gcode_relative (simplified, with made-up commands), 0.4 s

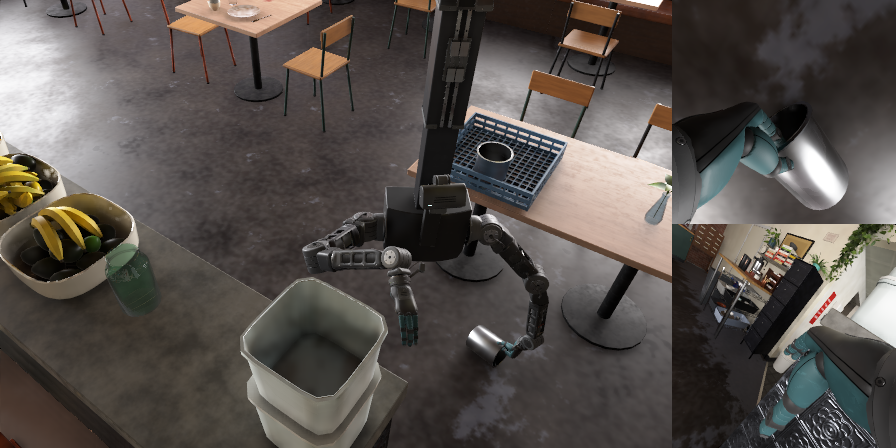R 638 -126 1019, 40 5 -92, 91 13 40, 96, tips 15 -12 123, 21 104 125, 4 106 125, -13 106 122. L 86 448 140, -68 -59 -44, -32 -30 90, 0, tips 14 -35 125, 22 -50 125, 4 -52 124, -12 -58 121. Base. Camera 1569 -324 2334, -73 -2 -69, -3 100 0

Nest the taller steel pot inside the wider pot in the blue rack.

T2 G91 G1 X-0.6 Y-4.0 Z4.0 A1.2 B-1.3 C-0.8 S0.0
T2 M100 (ring) 0.0 0.9 -0.1
